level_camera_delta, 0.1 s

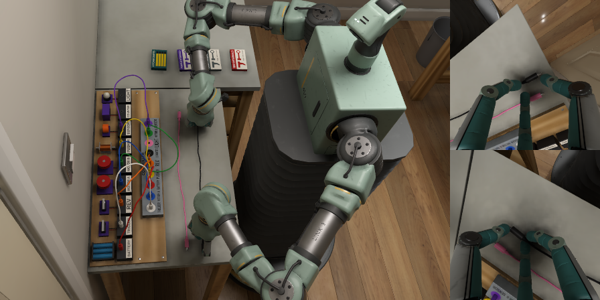R 64 1273 890, -2 95 30, 7 30 -95, 24, tips 0 -38 147, 9 6 147, -10 6 148. L 96 1257 467, 0 100 -4, 6 -4 -100, 30, tips 0 38 146, 13 -8 147, -13 -8 147. Base. Camera 1297, 10 85 52, 99 -12 0

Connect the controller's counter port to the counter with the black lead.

R500497498523500501499t500500500i497501500m500501501 L500500500500500500499t500499500i500500500m500500500 B500500500
